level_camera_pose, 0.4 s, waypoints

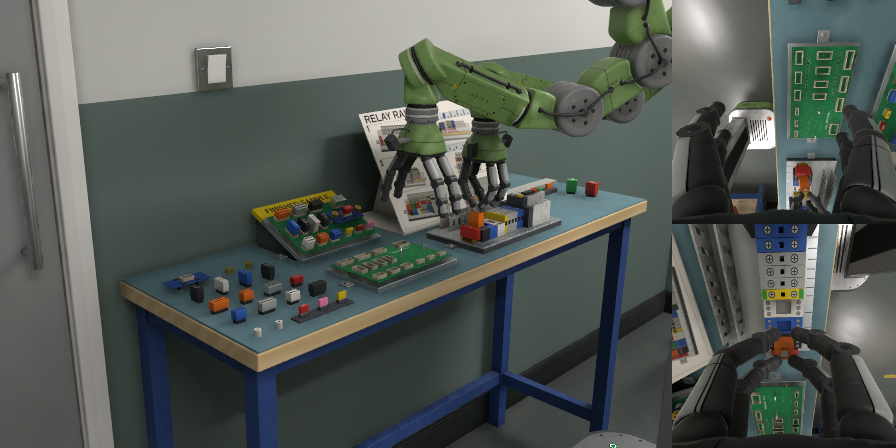R 317 445 1626, 0 100 0, 68 0 -73, 10, tips 18 -11 146, 18 16 146, -18 12 147, -18 -10 146. L 155 382 1396, 0 100 0, -66 0 75, 126, tips 18 74 147, 18 -74 147, -18 -74 147, -18 74 147. Base. Camera 545, 0 29 96, 100 1 0
R579611656500600500568500427010t500500500i500500500m500500500r500500500 L539596599500600500434500575126t500500500i500500500m500500500r500500500 B500500500

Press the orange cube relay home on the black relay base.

R579613656500600500568500427005t500503499i500495499m500495498r500504499 L538596599500600500434500575126 B500499500
